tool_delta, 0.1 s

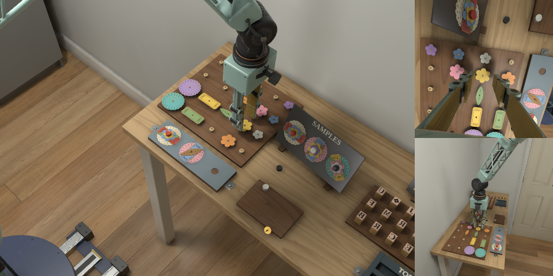R 94 1118 877, -1 100 -1, -66 -1 -75, 48. Base. Camera 1185, -1 81 58, 100 1 0

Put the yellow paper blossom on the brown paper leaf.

R501498500502501501500 B500500500
